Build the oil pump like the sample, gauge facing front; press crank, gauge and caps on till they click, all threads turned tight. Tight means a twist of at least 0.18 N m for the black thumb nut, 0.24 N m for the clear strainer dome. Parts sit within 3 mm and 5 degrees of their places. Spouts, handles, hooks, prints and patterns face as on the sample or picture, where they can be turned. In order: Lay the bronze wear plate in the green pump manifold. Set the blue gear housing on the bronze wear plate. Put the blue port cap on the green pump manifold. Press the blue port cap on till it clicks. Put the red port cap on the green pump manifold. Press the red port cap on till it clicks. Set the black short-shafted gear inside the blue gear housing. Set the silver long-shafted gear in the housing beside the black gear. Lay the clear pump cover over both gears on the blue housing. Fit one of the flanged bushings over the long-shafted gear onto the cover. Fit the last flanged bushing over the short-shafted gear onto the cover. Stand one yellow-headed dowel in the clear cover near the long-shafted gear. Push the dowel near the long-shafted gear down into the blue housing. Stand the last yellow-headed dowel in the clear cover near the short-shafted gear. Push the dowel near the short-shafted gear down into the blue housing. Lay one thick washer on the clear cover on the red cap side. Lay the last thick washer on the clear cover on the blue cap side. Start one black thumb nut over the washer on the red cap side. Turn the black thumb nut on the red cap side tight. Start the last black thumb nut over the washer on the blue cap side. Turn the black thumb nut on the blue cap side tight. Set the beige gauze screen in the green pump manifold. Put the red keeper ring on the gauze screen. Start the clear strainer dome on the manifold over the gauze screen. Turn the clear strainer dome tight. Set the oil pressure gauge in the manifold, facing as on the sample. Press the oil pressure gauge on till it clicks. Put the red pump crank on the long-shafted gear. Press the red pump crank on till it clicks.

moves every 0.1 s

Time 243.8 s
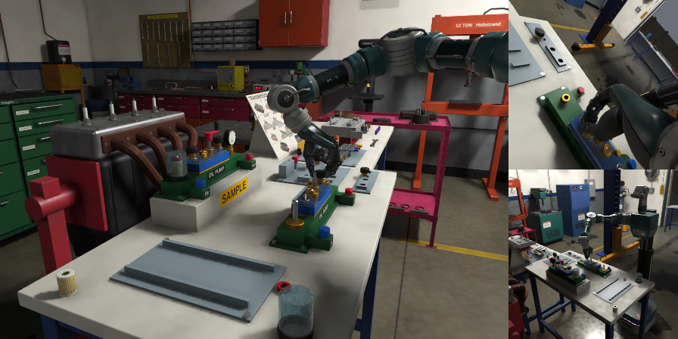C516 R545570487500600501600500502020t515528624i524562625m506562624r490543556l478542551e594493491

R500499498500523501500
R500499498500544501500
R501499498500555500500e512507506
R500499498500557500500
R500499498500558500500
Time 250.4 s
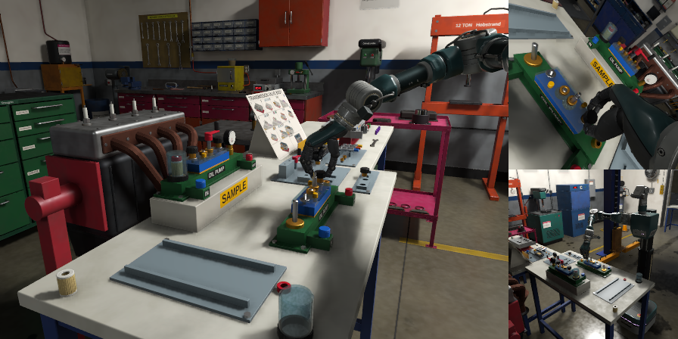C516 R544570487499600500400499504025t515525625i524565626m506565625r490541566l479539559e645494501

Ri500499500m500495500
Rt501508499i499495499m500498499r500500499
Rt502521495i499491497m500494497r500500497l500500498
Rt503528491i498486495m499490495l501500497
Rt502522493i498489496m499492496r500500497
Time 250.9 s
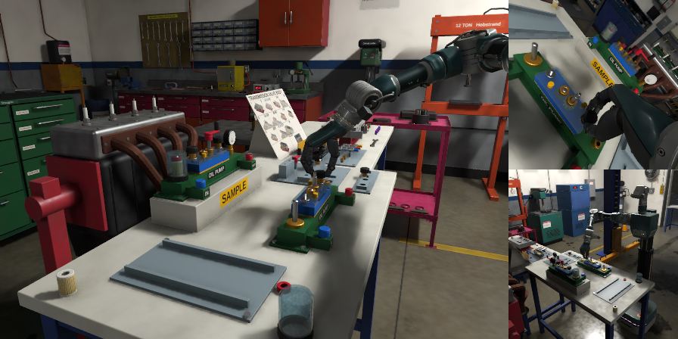C516 R544570487499600500400499504021t515527624i524563626m506563625r490541564l479539558e645494501

R501499498500506500500t502522493i498487496m499490496r500500497l501501497
R501499498500515500500r500500497
R500499499500516500500r500500497l500500498
Rt502523493i497486495m500489496r500500497l500500498
Rt502522493i497487495m500490496l500500498
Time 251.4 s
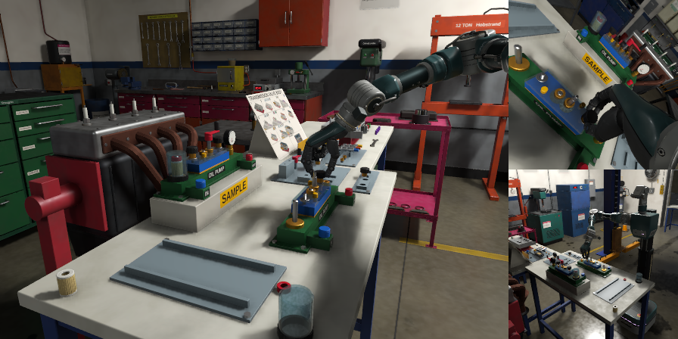C516 R544570487500600500402499521021t515527624i525562626m506563625r490540560l479540554e644494501

Rr500501497l500501498
Ri498487496
R501499498500511499500e499507501
R501499498500529500500r499501499l500501499e493513502
R501500499501542500500
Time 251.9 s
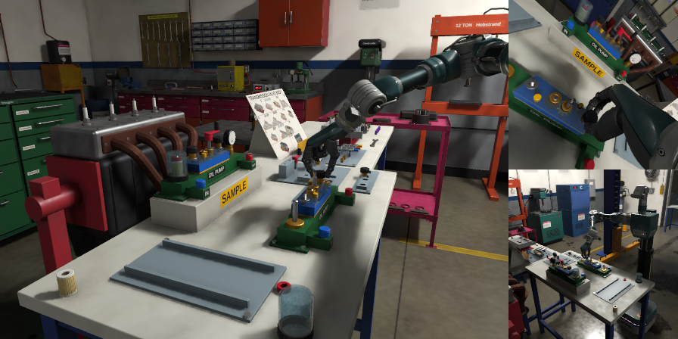C516 R544570487500600500411500545021t515527624i525562626m506563625r490542557l479541552e643497501

R501500499501550500500t503525492i496486495m500489495r499501499
R501500498500555500500t504527490i496484494m500487494r500501499
R501500498500557500500t504530489i496483494m500486494
R501499498500554500500
R501499498501535499500
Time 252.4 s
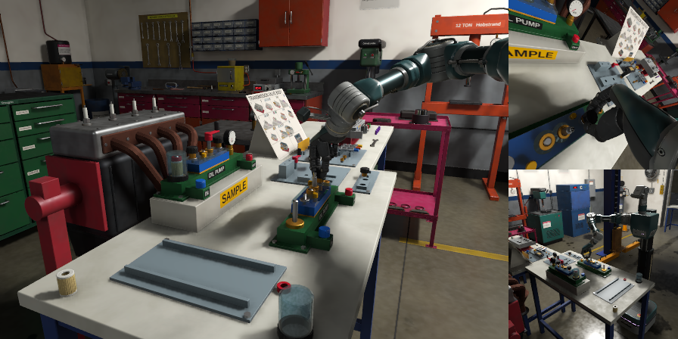C516 R544570487499600500484500599021t515527624i524562626m507563625r490543556l478541551e621499501

R501499498501514499500
R501499498
hold
R500499498499504500500
R500499498499523500500e479497496
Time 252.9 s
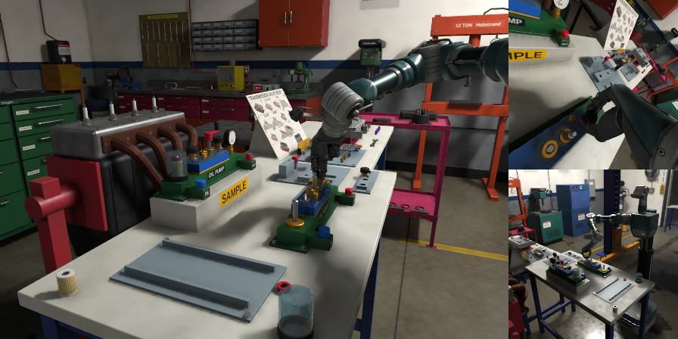C516 R544570487499600501491499600021t515527624i524563626m507563625r490543556l478541551e617500500

R501499498500544500500
R501500497500555499500
R501500497500558500500
R501500498500558500500
R501499498500554500500
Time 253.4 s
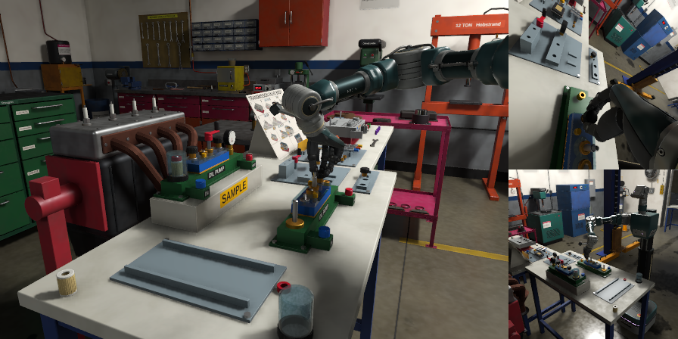C516 R545570487499600501580500560021t516527624i524563626m507563625r490543556l478541551e601504495

R500499498500535500500
R500499498500514500500
hold
hold
R500499498500522500500e492488497
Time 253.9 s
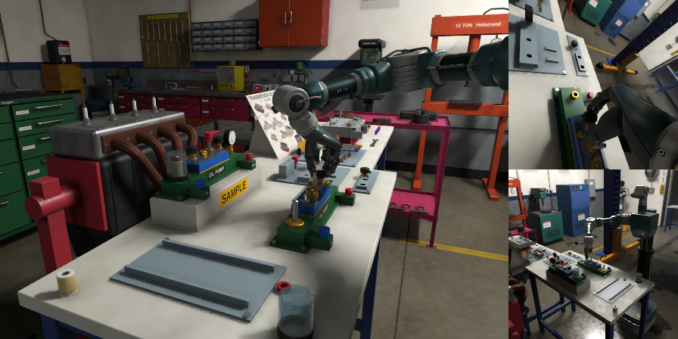C516 R545570487500600500592500539021t516527624i524563626m507562625r490543556l478541551e598506493

R501499498500545500500
R500499498500557500500
R500499498500558501500
R500499498500558501500
R500499498500554500500
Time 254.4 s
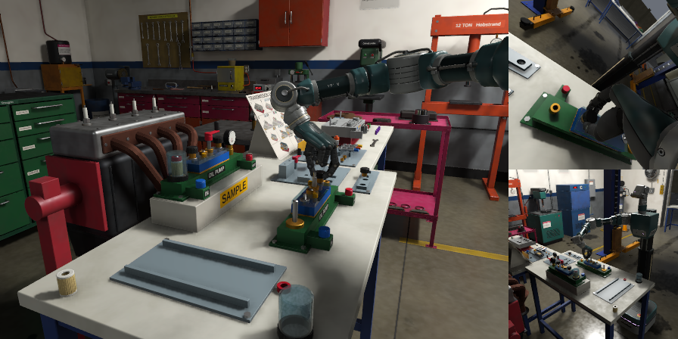C516 R545570487500600500582500443021t516527624i524563626m507563625r490543556l478541551e599506493

R500499498500535500500
hold
Re492462499
hold
hold
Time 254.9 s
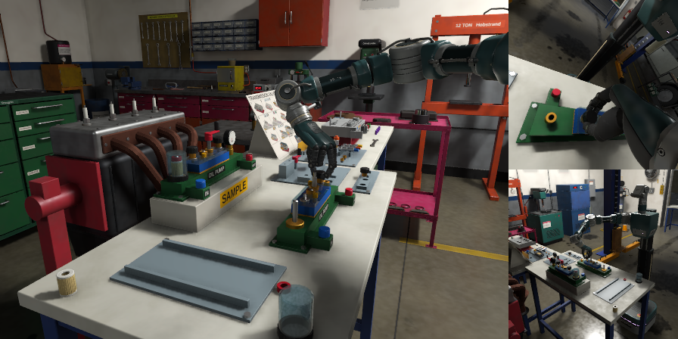C516 R545570487500600500568500427021t517527624i524563626m507562625r490543556l478541551e601499495

hold
R501499499500500500500t501530489i497482493m498488495
hold
R500499499500503500500
R500499498500522501500
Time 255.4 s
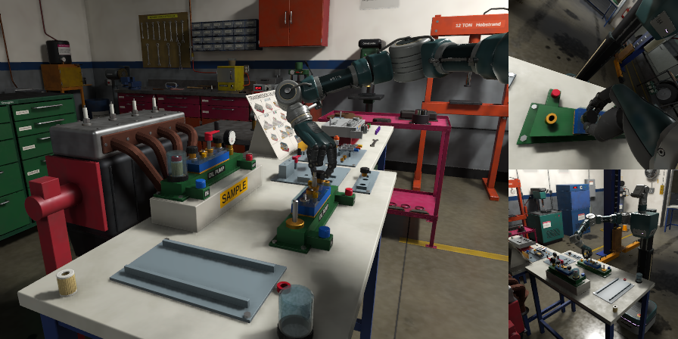C516 R545570487500600500565500424020t516527624i524563626m505562625r490543556l478541551e601498495

R500499498501544501500
R500499498501556501500
R500499498500558500500
R499499498500558500500
R499499499500554501500
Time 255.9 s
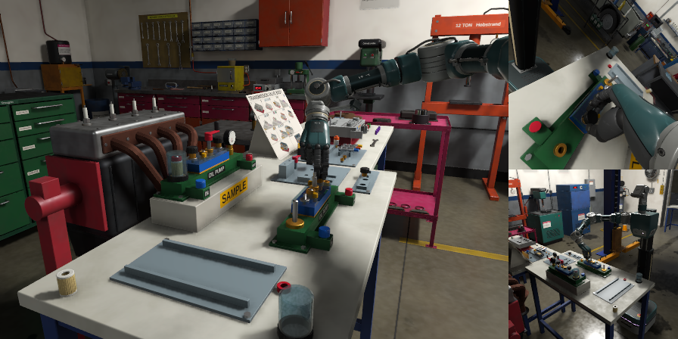C516 R545570487501600501473501404020t509527624i524561626m506563625r490543556l478541551e621499501

R499498499500535501500t509530489i497484494m500486494
R498498499500515501500
Rt514529489m500484492
hold
R498498500501503501500t515530489i497486495m499484493
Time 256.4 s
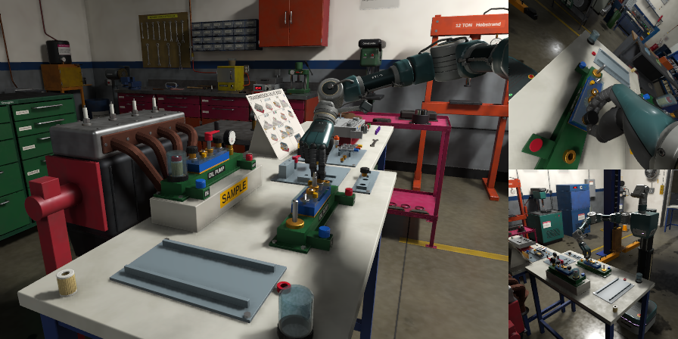C516 R545570486500600500452500412020t508527624i524560625m508563625r490543556l478541551e630499501

R499499500501522501500
R499499500501540500500
R499498500500533501500t514531488i497486494
R499498500500515501500t516531488
hold
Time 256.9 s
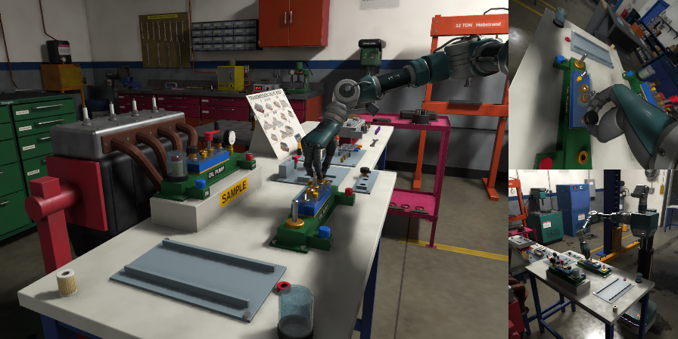C516 R545570486500600499421499438019t507528623i525558625m508564625r490543556l478541551e639498501

Rt519531489
R499498500501502500500
R499499501501514500500t521531488m497483492
R499499501502528500500
R499498501501527500500
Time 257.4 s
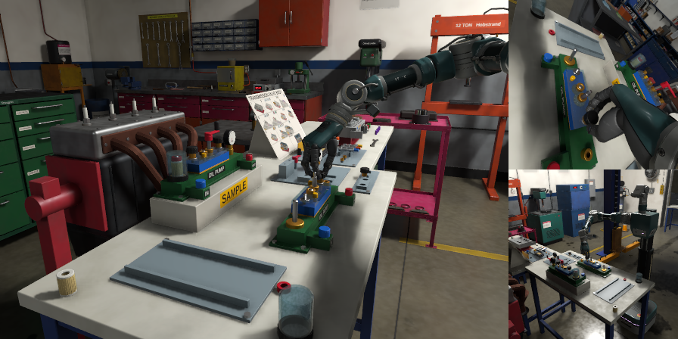C516 R544570486500600500409500458019t508528624i525559625m506563625r490543556l478541551e642497501

R499498501501515500500
R499499501501506500500t521532487i496486494m500484492
hold
R500498501
hold
R500499501501499500500t512516496i497493498m499491497e498495499
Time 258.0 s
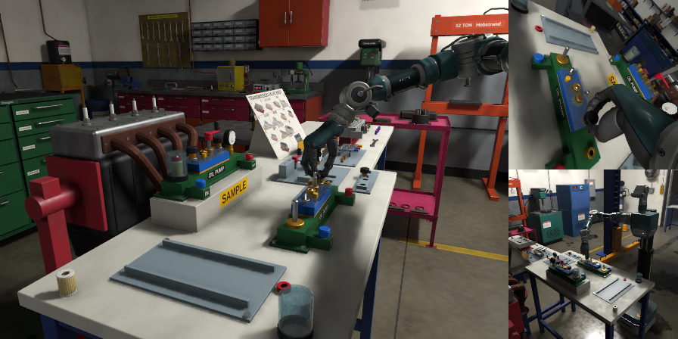C516 R544570486500600500406500465019t509528624i525559625m507563625r490543556l478541551e644497501

R500499501501495500500t500499500i500499500m500499500e496495500
R500498501501492500500i500501500m500501500
R500499501500490500500t501499500i500501500m500501500
R500499500500489500500t502499500i500502500m500502500
R500499500501488500500t502498500i500502500m500502500
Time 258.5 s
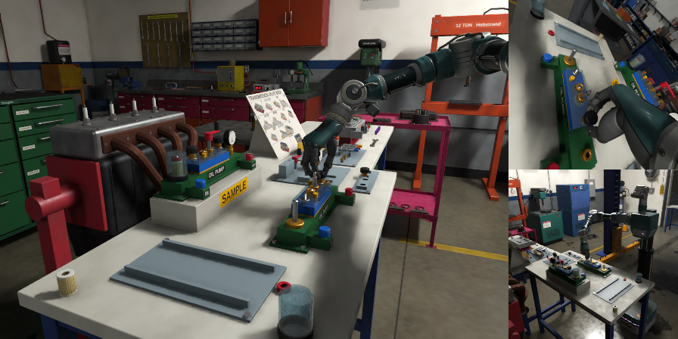C516 R544570487499600500412499453023t507525624i526561625m507565626r490543556l478541551e642496501

R500499500501486499500t504494500i499511499m499507499r500500503l500500502
R501499499501483499500t505496500i499512499m499505499r500499504l500499503
R501500498500474500500t505498501i498510500m499504500r500498507l501498506
R501500498500460500500i498503500
R501500498500450500500t502501500i499499500r500500503l500500503
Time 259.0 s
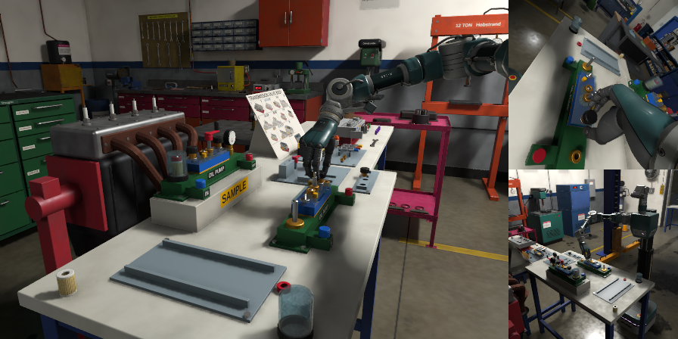C516 R544570487500600501440500420037t514521625i524574625m506572625r490541563l479540557e633497502

R500500497500446500500t501501500i500498500r500500502l500500502e450502495
R501499498500445499500r500500502l500500502
R502499497500445499500
R502500497501445500500r500500502
R502500498501445500500r500499501
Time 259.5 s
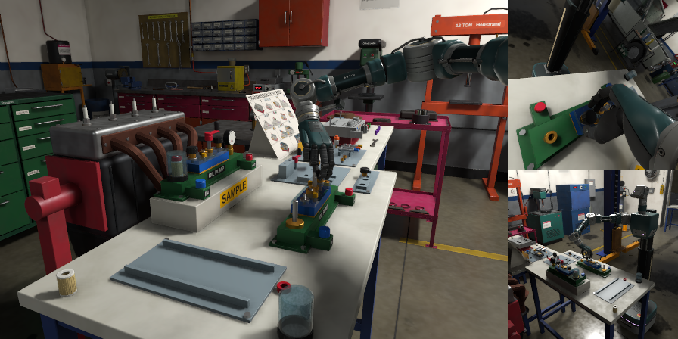C516 R544570487499600500533500405035t514522624i524572625m506572625r490541565l478540559e609498498

R501500499501445499500
R501500500501445499500e467496486
R501499500501445499500
R502499500502446499500
R502499499502446500500
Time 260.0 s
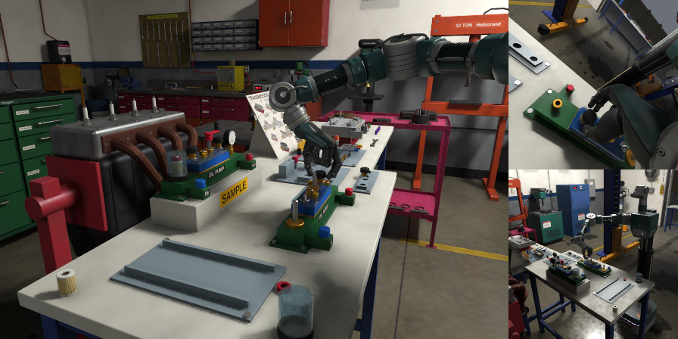C516 R545570487499600500597500474035t514521624i524572625m506572625r490540566l479540559e595496492

R501499499501446500500e493488496
R500499500500446500500
R500499500500446499500
R501500499500446500500
R501500499501446500500
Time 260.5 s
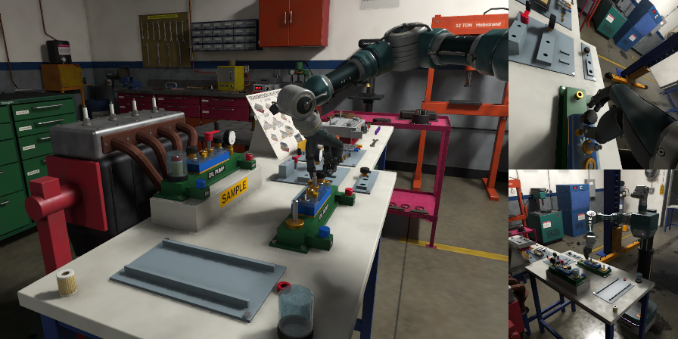C516 R545570487500600500581500558035t514521624i524572625m506572625r490540566l479540559e597490492

R500499499501446500500e522486508
R500499499500446500500
R500499498500458500500
R501499498500479500500
R500499499500494500500
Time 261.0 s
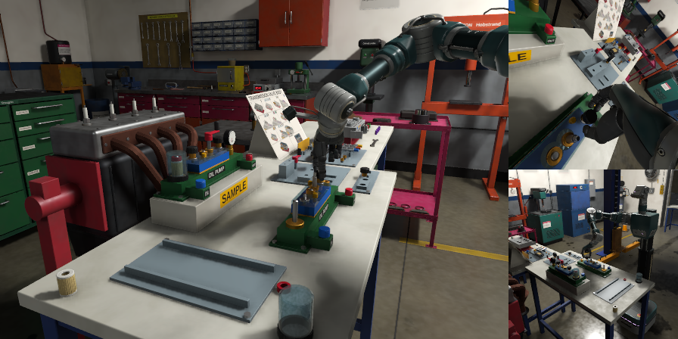C516 R545570487500600500508500600035t514521624i524572625m506572625r490540566l479540559e608486496

hold
R500500499
R501495499t501498500i500502500m500502500
R501487499
R502475501500502500500
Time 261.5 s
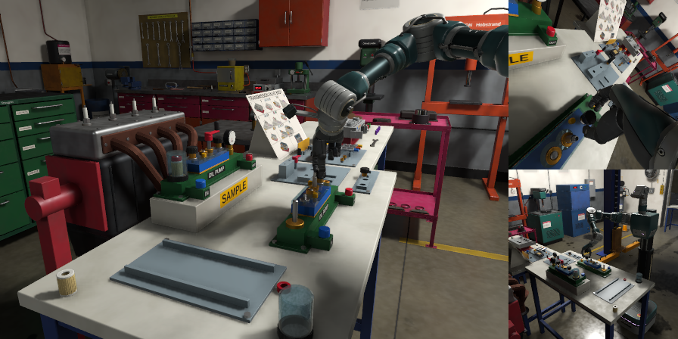C516 R544568487500600500507500600038t515520625i524573625m506573625r490540566l479540559e609485496

R505464505501504500500
R513467516501506500500
R525483531500506500500
R533500542499506500500
R535509545500506500500
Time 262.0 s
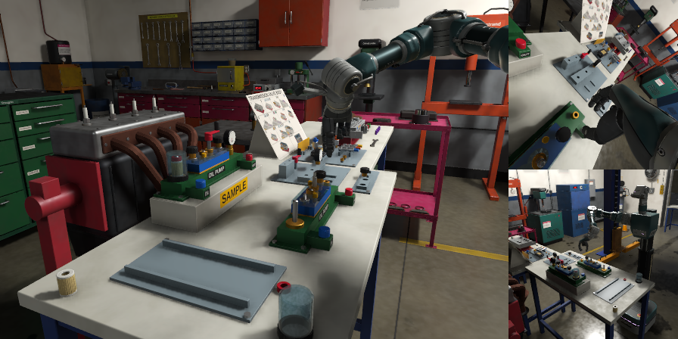C516 R553557499500600500516500599039t515520625i524574625m506574625r490540566l479540559e624483499

R534512544501506500500
R533513544501506500500e539522503
R533512544500506500500e538523501
R535512544500506500500
R535512544501506500500
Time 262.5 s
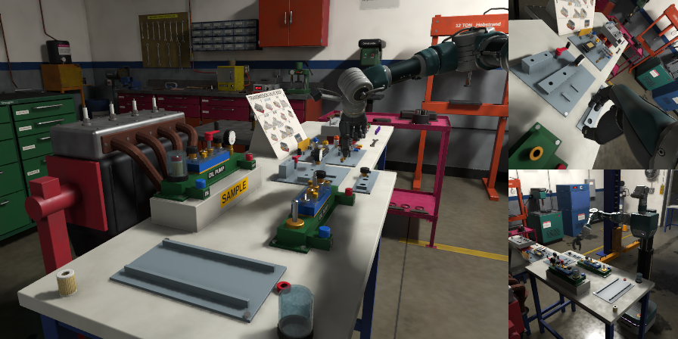C516 R571564523500600500527501596039t515520625i524574625m506574625r490540566l479540559e645493501

R534512544501505500500
R534512544501505500500
R534512544501506500500
R532512542501506500500
R529511538501505500500
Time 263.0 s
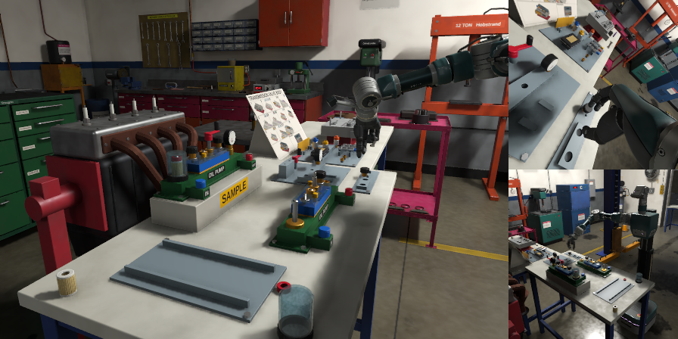C516 R588571547500600500536500593039t515520625i524574625m506574625r490540566l479540559e656498499

R523512529501504500500
R514512517501503500500
R507511507
R502507501500501500500
hold
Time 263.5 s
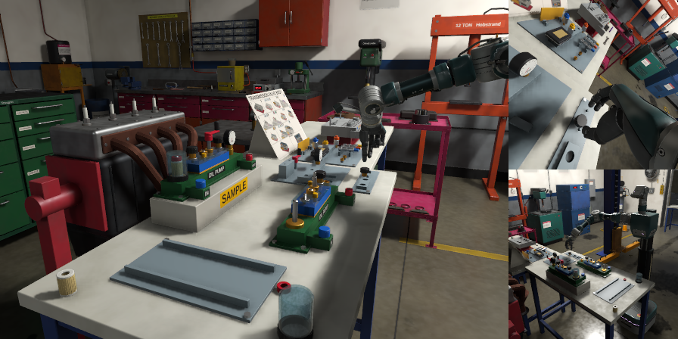C516 R595577556500600500540500591039t515520625i524574625m506574625r490540566l479540559e656499499

R500500498
hold
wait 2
R500505499
R500512499
R500518499
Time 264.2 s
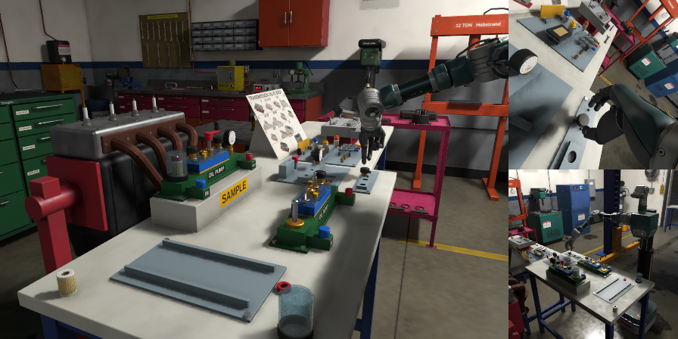C516 R595580556500600500541500591039t515520625i524574625m506574625r490540566l479540559e654499499

R500519498
R501517498
R501512498
R501507498
R500503499
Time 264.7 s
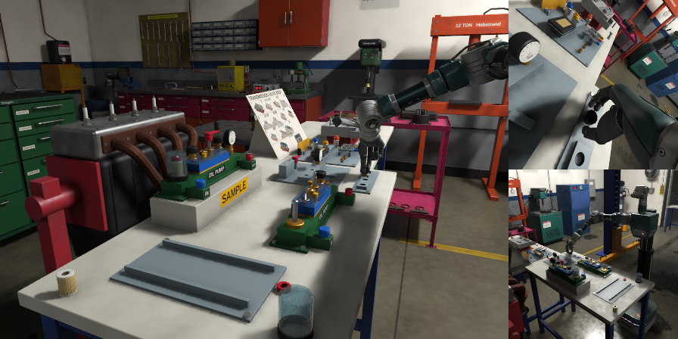C516 R595588556500600500541500591039t515520625i524574625m506574625r490540566l479540559e651500500

hold
hold
hold
R501499498t500506500i500496500m500495500
hold
Rt500506500i500496500m500495500
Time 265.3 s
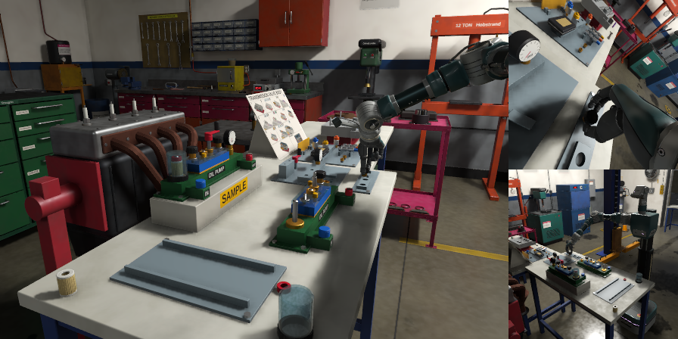C516 R595588556500600500541500591031t515524625i524570625m506569625r490540566l479540559e651500500

Rt500505500i500496500m500495500
Rt500504500i500496500m500495500
Rt500505500i500496500m500495500
Rt499500500i500496501m500500499
Ri499496500
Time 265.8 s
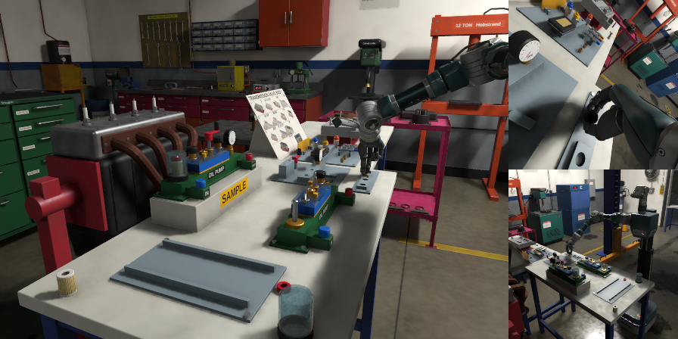C516 R595588556500600500541500591025t515526625i524565626m506567626r490540566l479540559e651500500

Rt500505499i499499500m500497499
Rt501513497i499498499m500493499r500501498l500500499
Rr500500497l501500497
Rt502513497i499495499m500493498
R500495498t501513496i499495498m500492497r500500497
